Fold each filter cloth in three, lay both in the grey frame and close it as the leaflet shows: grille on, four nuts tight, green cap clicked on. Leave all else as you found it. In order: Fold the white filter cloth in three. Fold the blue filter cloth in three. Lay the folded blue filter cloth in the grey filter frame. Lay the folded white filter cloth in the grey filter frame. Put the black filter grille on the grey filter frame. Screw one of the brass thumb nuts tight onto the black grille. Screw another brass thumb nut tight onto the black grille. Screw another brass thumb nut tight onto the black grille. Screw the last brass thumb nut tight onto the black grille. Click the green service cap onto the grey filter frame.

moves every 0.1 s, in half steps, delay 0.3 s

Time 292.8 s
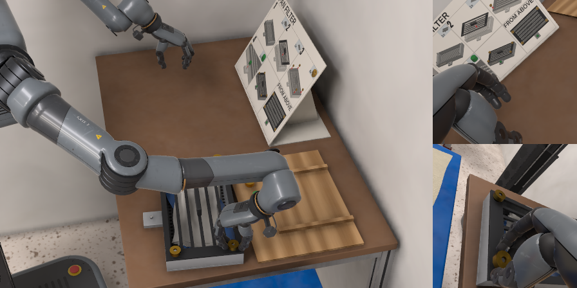C541 R503809513500600500405500531022t517526624i525565625m506564625r487540567e445735502 L462786669499600500401499489046t517484624i526422625m506422625r485422621e360711709

R500500500500566500500t502520494i499489497m500494496r500500498
R499500498500582500500t504531489i499484495m500490494r500500497e463488448
R497500499502588499500t505535485i499482493m500488493
R494500499502590499500t507533486m500488494r500500497
R493500500500592500500t508534486i498482493m500487494r500500497
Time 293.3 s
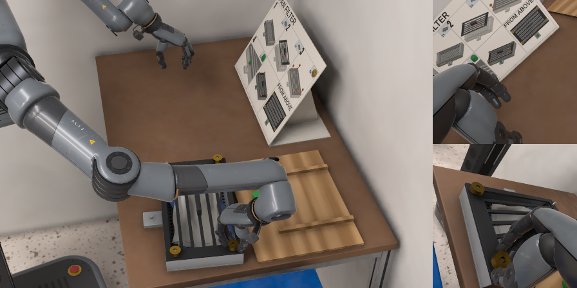C541 R503809513500600500426500568017t515528623i525563625m506559623r487540566e442735497 L462786669499600500401499489046t517484624i526422625m506422625r485422621e360711709

R494500501500592500500r500500497
R494500501500592500500r500500497
R491500501502590499500e445438449
R489500502502580499500t510534486r500501497
R490500504501570502500
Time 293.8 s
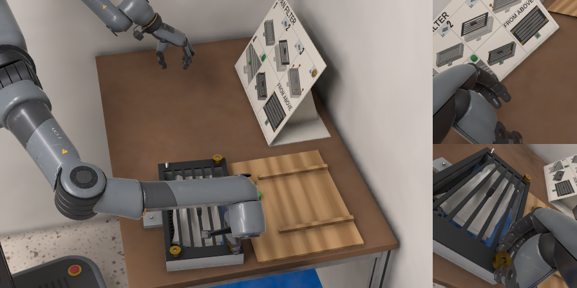C541 R504809513500600499503501600015t513529623i525562624m506559623r487540561e427730480 L462786669499600500401499489046t517484624i526422625m506422625r485422621e360711709

R490500504501560502500
R489502505500554500500t511534486r500501499
R488502503498548501500
R488502503500538500500
R490502506501530502500
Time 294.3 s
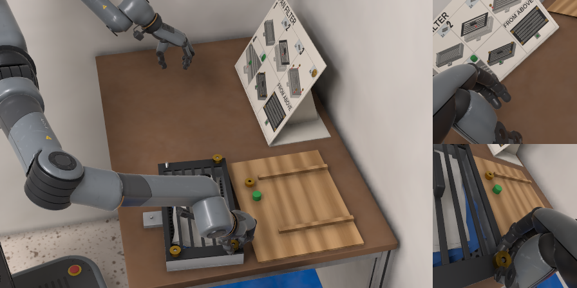C541 R504809512500600500565500576015t513529623i525563624m506559624r487541558e418714472 L462786669499600500401499489046t517484624i526422625m506422625r485422621e360711709

R489502509501528502500
R489502512501534502500
R489502512500546500500
R490502511500558500500
R492500510500564500500t506533486m500486493r500501499 L496500505
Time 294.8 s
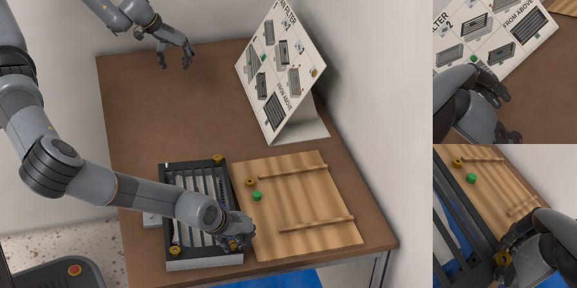C541 R504809512500600500587500550016t515529623i525563625m506559624r487542557e418706472 L462786669499600500401499489046t517484624i526422625m506422625r485422621e360711709

R495500510500564500500
R495498510498564501500
R496498509498566501500
R496498509498564501500
R495498508500564500500t511532487m500484492
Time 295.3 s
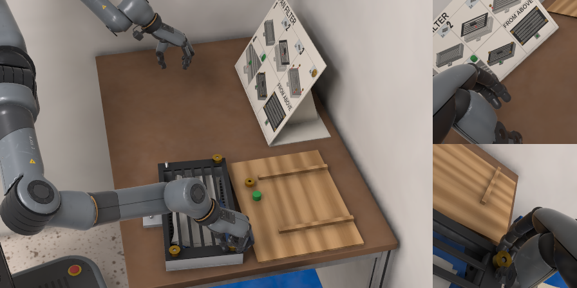C541 R503809512500600501600500497015t511530623i525563624m506560624r486543556e405727469 L462786669499600500401499489046t517484624i526422625m506422625r485422621e360711709

R497498507500564500500
R498498508498564501500
R498498508498564501500
R500498507498564501500e535542549
R500498507499564503500
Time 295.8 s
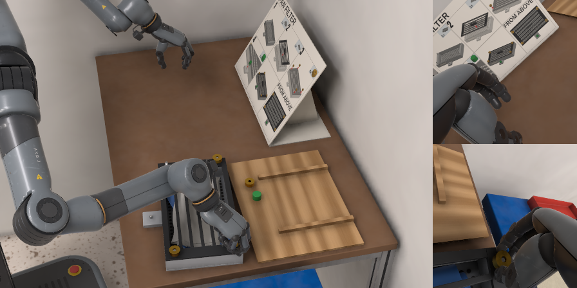C541 R502809512501600501580500440015t513530623i525563625m506560624r486543556e406744476 L461786669499600500401499489046t517484624i526422625m506422625r485422621e360711709

R501496506499566503500
R501496506498564501500 L500502500
R500496504500566500500
R502496503500566500500e539524556
R502496503498558501500
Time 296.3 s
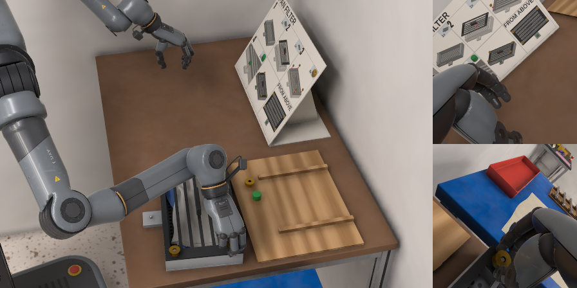C541 R502809512500600500532500405015t514530623i525563625m506560624r486543556e414756489 L461786669499600500401499489046t517484624i526422625m506422625r485422621e360711709

R502496503498534501500
hold
hold
hold
R504494502500492500500t505524492i499486496m500490496
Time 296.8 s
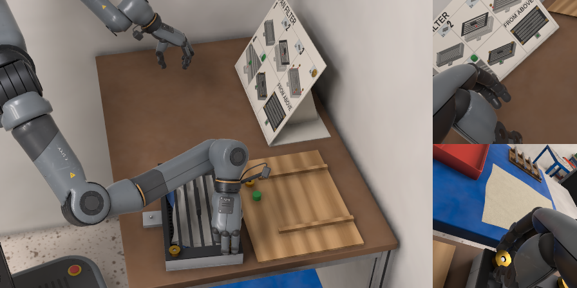C541 R502810513500600500486500401015t514530623i525564625m506559624r486543556e422762502 L461786669499600500401499489046t517484624i526422625m506422625r485422621e360711709

R503492501500482500500t502507498i500496499m500497499
R503488501500464500500t500499500i500501500m500501500e484482463
R503484501500444500500t500499500e476472447
R501482502502436499500t500499499i500501499m500501499e470468441
R498486501502438499500t500499500i500502500m500501499
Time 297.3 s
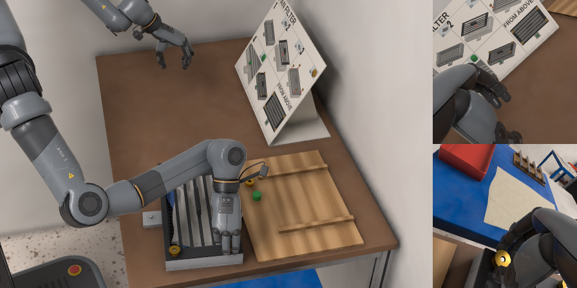C541 R502809513500600500495500400017t515529623i525565625m506560624r486543556e421762501 L461786669499600500401499489046t517484624i526422625m506422625r485422621e360711709

R501496502500442500500t500495500i501506500m500506500r500499502
R501506502500446500500t501494500m500510500r500498506
R500508500501466502500t502496500m500508500r500498508
Rm500504500
Rr500500504
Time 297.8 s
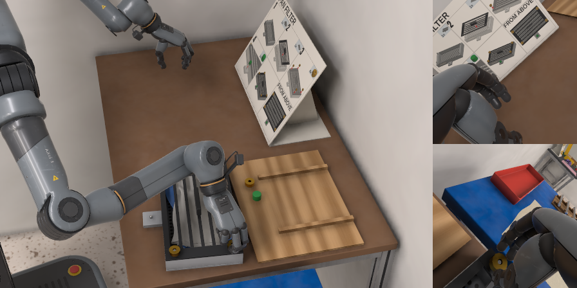C541 R502807513500600500549500413027t515524623i526569625m506566624r487542557e414754486 L461786669499600500401499489046t517484624i526422625m506422625r485422621e360711709

Rr500500503
Rt500503501i500496500m500498501
R500506500t500504501i499494500m500496501
R500512500t500505500m500495500
R501510502t500506500i499494500m500494500
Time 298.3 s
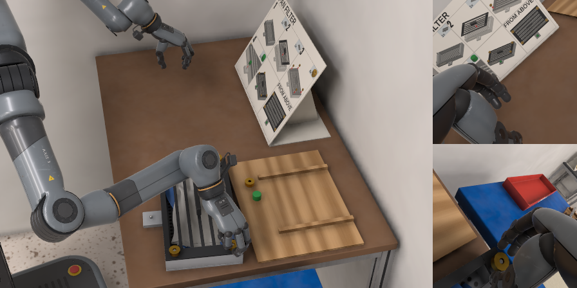C541 R503807513500600500557500418034t516522623i526572625m506572624r487541566e412752483 L461786669499600500401499489046t517484624i526422625m506422625r485422621e360711709

R503506501t500505500i499494500m500494500
R500502500499502498500t500504500i500499500m500495500
R500502500500506500500t501507498i500496498m500497498
R500502500500516500500t503520494i499489497m500492496r500500498
R500502500500526500500t504530488i499483494m500486493r500500497
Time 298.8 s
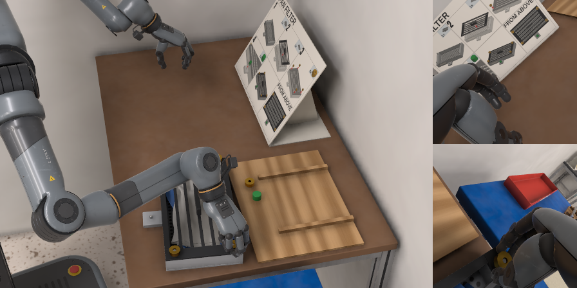C541 R503809513500600500557500418021t516527624i525564625m506564625r487541567e412752484 L461786669499600500401499489046t517484624i526422625m506422625r485422621e360711709

R502500499500532500500m500487494e519514523
R502500499500532500500t505530488i499483494m500486494r500500497
R502500499500532500500t505531488r500500497
R501500497500534500500t506532487i499482494m500485494
R501500497498532501500t506534485i498482493m500484493r500500497
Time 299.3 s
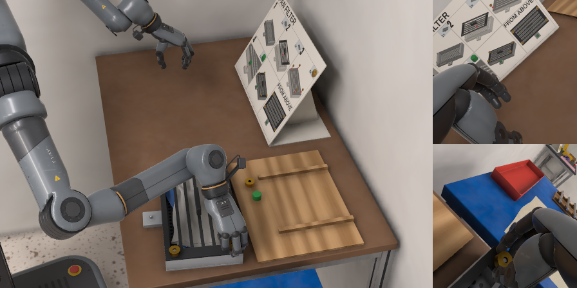C541 R503809513500600500539500408018t515529623i525563625m506563624r487541564e414755488 L461786669499600500401499489046t517484624i526422625m506422625r485422621e360711709

R501500497498532501500t507534485
R501500497500532500500r500501497
R500500496500532500500
R500500496500532500500
R501500497500530500500r500501498e518504522
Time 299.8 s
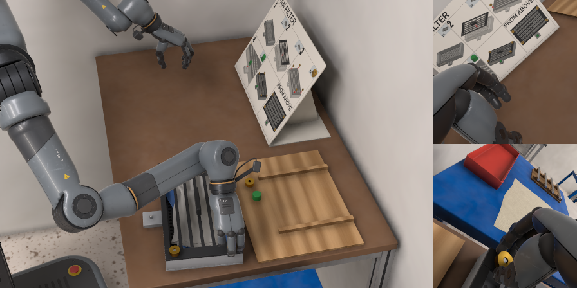C541 R503809513500600500510500400017t515529623i525562625m506563624r487541559e419760496 L461786670499600500401499489046t517484624i526422625m506422625r485422621e360711709

R501500497500520500500
hold
hold
R499496498500492500500t505527490i499488496m500488495
R499494498500482500500t502509498i500496499m500496499
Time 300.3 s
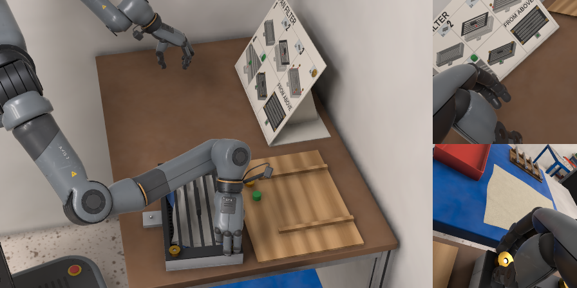C541 R503809513500600500486500401017t515529623i525562624m506563624r486542556e423762502 L461786670499600500401499489046t517484624i526422625m506422625r485422621e360711709

R499490498500462500500t500499500i500501500m500501500
R499486498500440500500t500499500
R498484501500418500500t499500500i500501500m500502500e458460425
R498488504502402499500t500500499i500502500m500503500e449444414
R498494504502394499500t500496499i501506500m500506500r500499502e443434415
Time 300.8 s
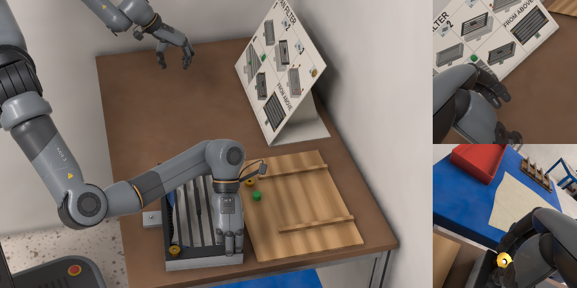C541 R503808512500600500506500400021t515526624i525563625m506564625r486542556e421761498 L462786669499600500401499489046t517484624i526422625m506422625r485422621e360711709

R498498504502394499500t501495500i501507500m500506500r500499505
R497500507502394499500t501496500r500499505 L500500500
R497500507502394499500t501499500i500503500r500499506e465412444
R496500505502394499500t501500500r500499505
R496500505503396501500r500499504
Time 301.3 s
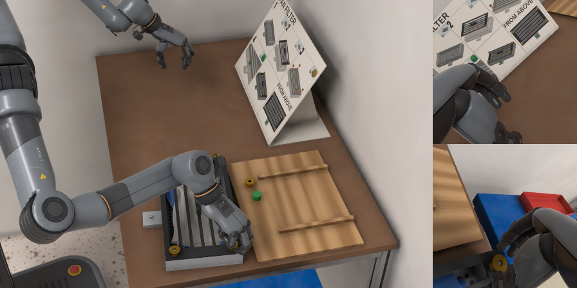C541 R503806512500600500582500443032t516522623i526569625m506570625r487541560e408746478 L461786669499600500401499489046t517484624i526422625m506422625r485422621e360711709

R498502504503414501500r500500503
R498504504502434499500
R498506504502442499500
R498504501502450499500
R500498496502472499500
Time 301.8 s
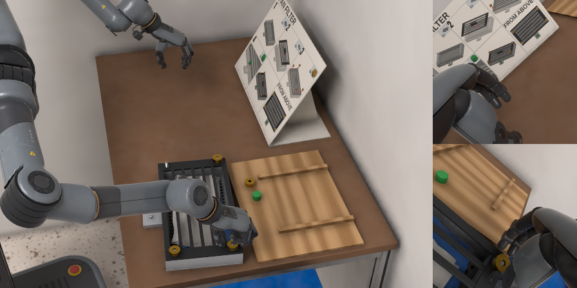C541 R503807513499600499596501527033t517522623i526571625m506571625r487540566e407722468 L461786669499600500401499489046t517484624i526422625m506422625r485422621e360711709

R499498494 L500500500
hold
hold
hold
Rm500499500
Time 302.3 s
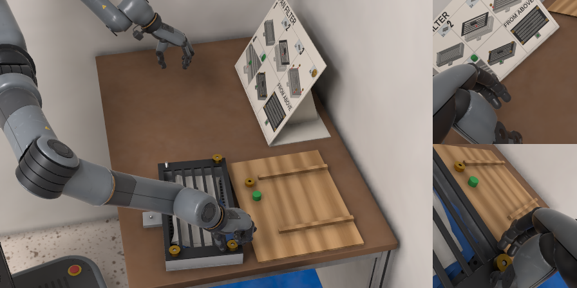C541 R503808513500600500585500553033t517522623i526571625m506571625r487540567e417706471 L462786670499600500401499489046t517484624i526422625m506422625r485422621e360711709

R503504498t500505500i500495500m500495500
R506508494
R506508494i500495500m500495500
R503506498500504500500t500504500i500495500m500495500
R503504501500518500500t500499500i500495500m500495500
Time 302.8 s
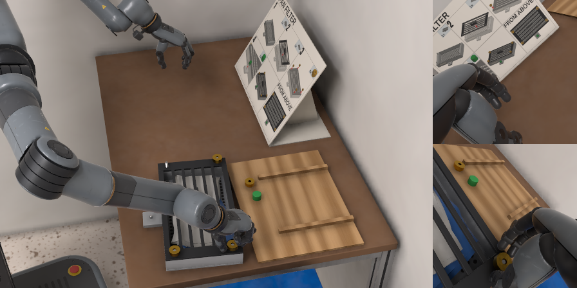C541 R503808513500600500585500553028t517524623i526569625m506568625r487540567e417707471 L461786669499600500401499489046t517484624i526422625m506422625r485422621e360711709

R501502502500536500500i500495500m500495500
R500502500500546500500i500499500m500495500 L500500500
R501502497500556500500t501507499i500498499m500498499
R501502497500564500500t502521494i499492497m500493496r500500498
R500500496499568498500t504533489i499485495m500488494r500500497
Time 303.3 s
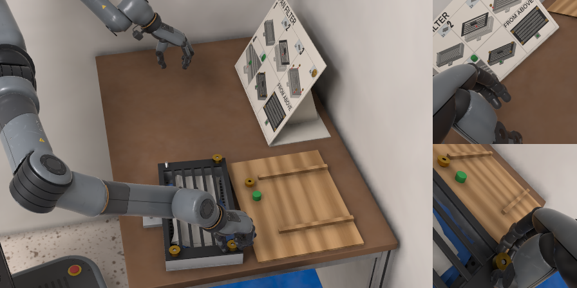C541 R504809513500600500593500538022t516524624i525562625m506561625r487540567e413714470 L461786669499600500401499489046t517484624i526422625m506422625r485422621e360711709

R502500499497568499500t505535486i499483493m500487493e487572520
R504498500497570499500i499483493m500486493r500500497
R503498498498568501500t509534487m500485493r500500497 L502500499
R503498498500568500500i499484494r500500497
R503498498499568498500t512534486r500500497e526550538
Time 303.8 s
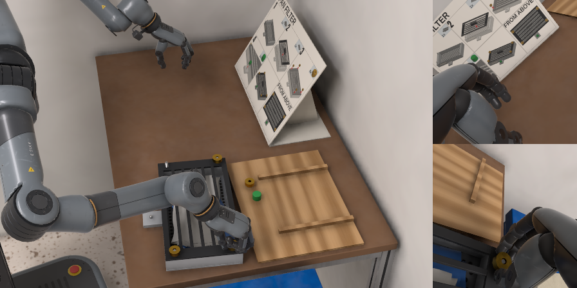C541 R503809512500600500598500479016t512528623i525560624m506560624r487540564e404736471 L461786669499600500401499489046t517484624i526422625m506422625r485422621e360711709

R502498499497568499500
R502498499498566501500t514535486i499486495r500501497
R501500502500494500500
Rt516534486i499484493r500501498
R500500500
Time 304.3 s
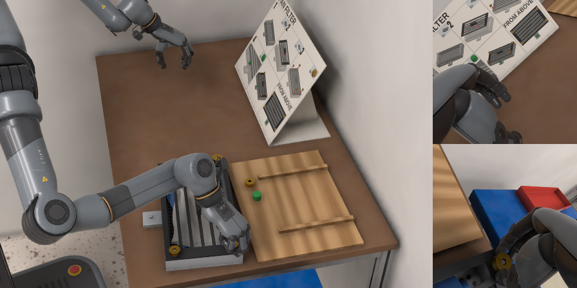C541 R503809512500600500567500426015t509528623i525560624m506558624r487541559e408750481 L461785669499600500401499489046t517484624i526422625m506422625r485422621e360711709

Rt513534486i498482493m500489494r500501499
R504500502
R504500502t512530489i499484494m500491495
R503500501500496500500t505513497i499493498m500496498
R504498502500488500500t500499500i500501500m500499500r500499500
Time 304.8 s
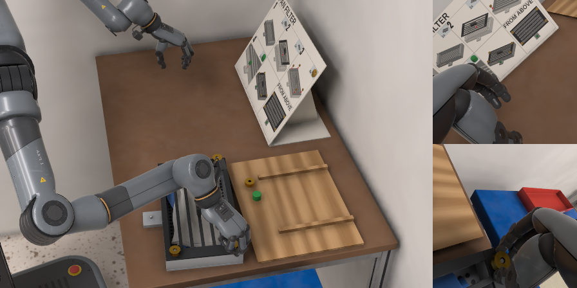C541 R503809512500600500574500432015t513528623i525561624m506557623r487542557e407750480 L461785669499600500401499489046t517484624i526422625m506422625r485422621e360711709

R502494503500468500500t500499500m500501500e491470477
R500488504500448500500t500499500i500502500m500502500
R500486507502438499500t500499500i500502500
R499486506503438501500t501497499i500504499m500504499r500500501
R497494502501440502500t503494500i501507500m500511500r500499505
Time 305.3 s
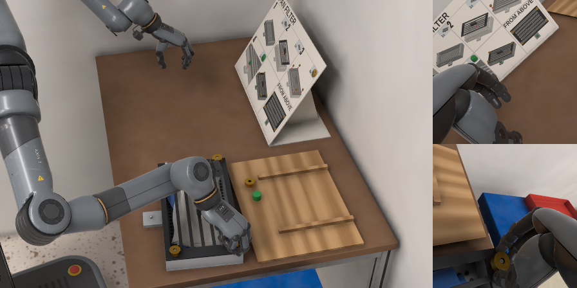C541 R503809512500600499584500446019t512526623i525563625m506559624r487542557e406747478 L462785669499600500401499489046t517484624i526422625m506422625r485422621e360711709

R497502502500444500500t503496500m500512499r500498506e498446478
R498504501502462499500t503499501m500508501r500499506
Ri500502500m500502500r500500505
R500502496500498500500m500499501 L502500499
Rr500500502
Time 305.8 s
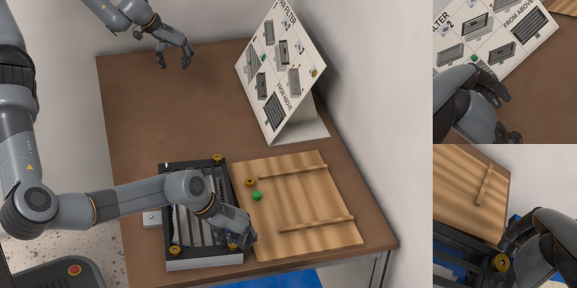C541 R503807513500600500600500498034t515521623i526570625m506572624r487540562e403733470 L461786669499600500401499489046t517484624i526422625m506422625r485422621e360711709

Rr500500501
R499500503r500500501 L498500501
R501502502t501505500i500496500m500496500
R501506502t501506500m500495500
R501510502i500496500m500495500
R500510500t500504500i500496500m500495500
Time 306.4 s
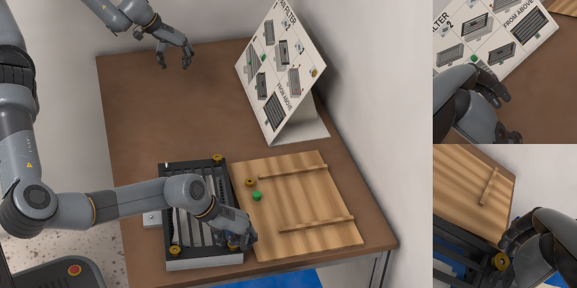C541 R503807513500600500600500501034t516521624i526572624m506572625r487540566e403731469 L462786669499600500401499489046t517484624i526422625m506422625r485422621e360711709

Rt500499500i500496500m500495500
R500502500500502500500i500496500m500495500
R500502500500510500500i500495500m500499500
R500502500500520500500i500495500
R500502500500528500500i500495500
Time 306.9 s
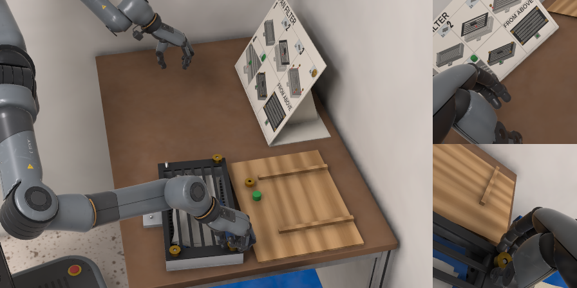C541 R503809513500600500600500500022t517527624i525565625m506565625r487540567e404733470 L461786669499600500401499489046t517484624i526422625m506422625r485422621e360711709

R500502500500532500500t501511498i500496499m500494498r500500499
R499502498500534500500t502524493i499491496m500488495r500500497
R499502498498534501500t504535487i499485494m500483492
R501500497498532501500t505534486i499485494m500483492r500500497e511522514
R502500496500532500500t507534486i499484493m500481491r500500497
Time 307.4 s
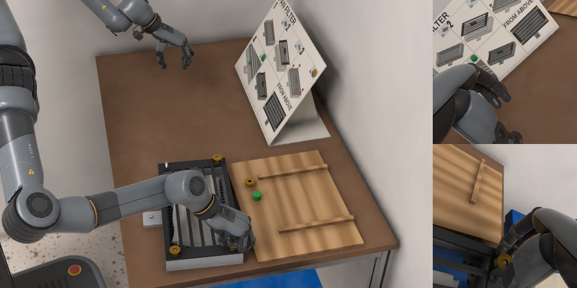C541 R504809513500600500598500481020t517526624i525560625m506564625r487540567e403739472 L461786669499600500401499489046t517484624i526422625m506422625r485422621e360712709

R502500496500532500500r500500497
R501500494500534500500t510534486i499486494r500500497
R501500494498530501500t512534486r500500497
R500500493498522501500 L501498497
R497500492500516500500t506532486i499489496r500501498
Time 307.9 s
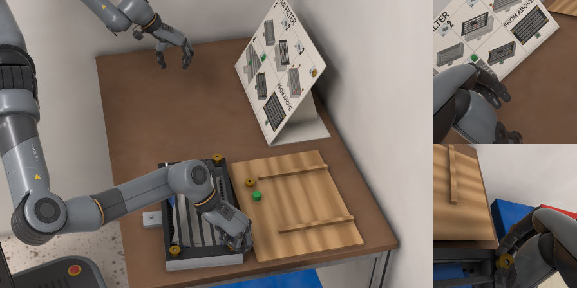C541 R504809513500600500588500453016t511528623i525558624m506563625r487540562e405746477 L461786670499600500401499489046t517484624i526422625m506422625r485422621e360712709

R497500492500514500500
R497500492500512500500
R496500490500512500500t504531487m500480491r500501499
R497500492500510500500
hold
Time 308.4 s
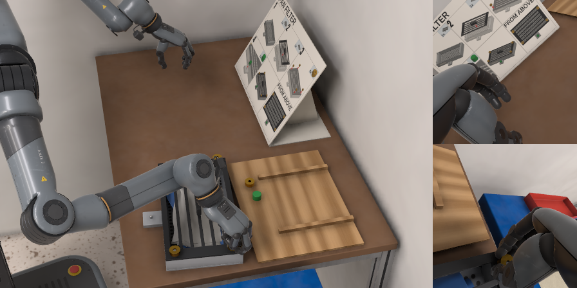C541 R504809514500600500578500437013t518530623i524555623m506563624r487541558e407750480 L462786669499600500401499489046t517484624i526422625m506422625r485422621e360712709

R497500492498504501500
hold
R496500493 L497498499
hold
R497500492500498500500t503520494i500495498m500487495
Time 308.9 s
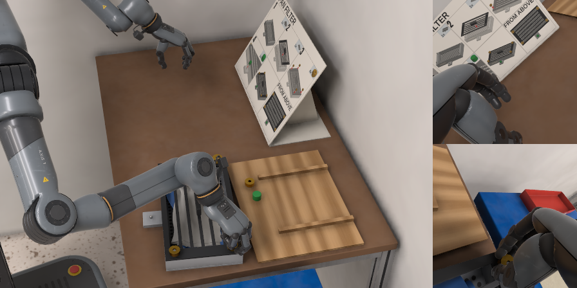C541 R504809514500600500574500433013t517530623i524555623m506563625r487542557e408752482 L462786669499600500401499489046t517484624i526422625m506422625r485422621e360712709

R497498492501492502500t500503499i500499499m500497499
R495494492501480502500t500499500i500501500m500501500e490476480
R495490492500458500500t500499500i500501500m500501500e481458465
R495486492500442500500t500499500i500501500m500502500e476446458
R494484494500438500500t499499500i500501500m500503500e478442462
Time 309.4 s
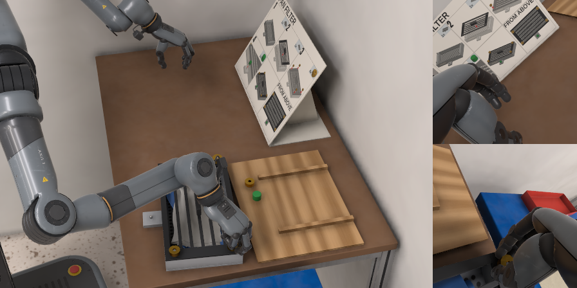C541 R504809513500600500577500436015t517528623i524556623m506564625r487542557e408751481 L462786669499600500401499489046t517484624i526422625m506422625r485422621e360711709

R495488496502440499500t499496499i501509500m500507500r500499503e482442467
R497496495502440499500t498495499i501511499r500499505e490444473
R498504497502448499500t499496500i501513500r500499505
R501502502502472499500t500499500i501507500r500499506
R501500502500490500500i500501501 L499500503
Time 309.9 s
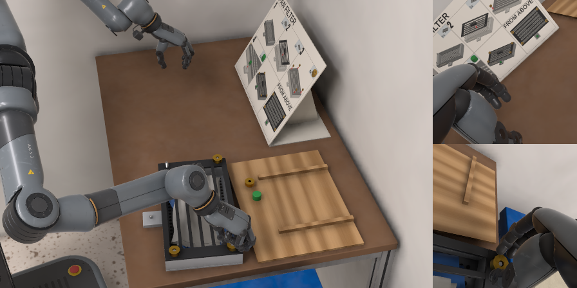C541 R503807512499600500598501482027t517524623i525564624m506569625r487541559e403738472 L462785669499600500401499489046t517484624i526422625m506422625r485422621e360711709

Rt500501500r500500503
Rr500500502
Ri500499500 L499500498
R499500498 L501500497
hold
